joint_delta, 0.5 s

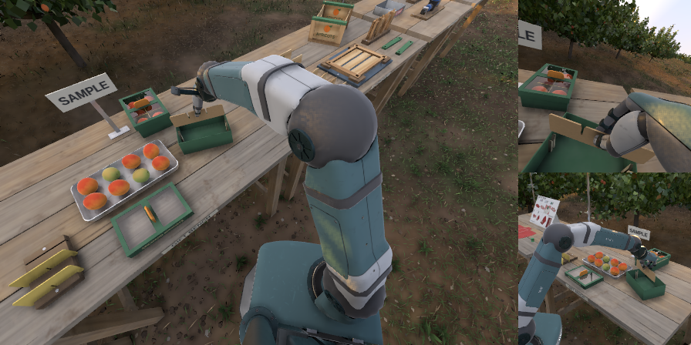R joints -45 26 87 24 32, 508 496 133, -11 34 -93, 94 34 2, 0, tips 15 40 123, 21 52 125, 5 55 123. Torso joints 476. Base. Camera 9 185 594, 53 9 -84, 17 -98 0

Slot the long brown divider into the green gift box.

R504508502489498500t500507498i500493497m500496498 B500500500
